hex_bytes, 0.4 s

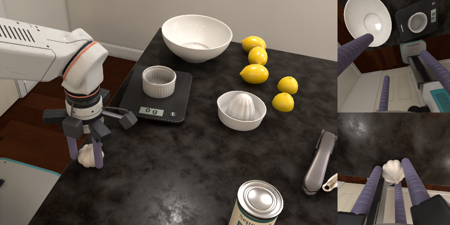R -139 580 514, -1 100 0, 63 0 -78, 53. L 10 305 900, 0 100 0, -28 0 -96, 116. Camera 602, 4 66 75, 100 -6 0

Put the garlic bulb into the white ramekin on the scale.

8777C95408008008009A18008057FF800800800000
